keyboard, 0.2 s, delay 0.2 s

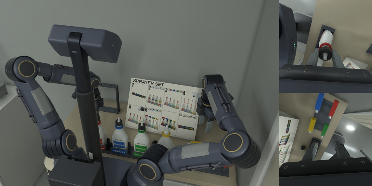R 283 753 832, 0 100 0, 23 0 -97, 52. L -226 831 983, 0 100 0, 0 0 100, 35. Base. Camera 1891, 0 57 82, 100 1 0

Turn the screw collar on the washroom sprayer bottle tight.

L> f1 w1 e11 x35
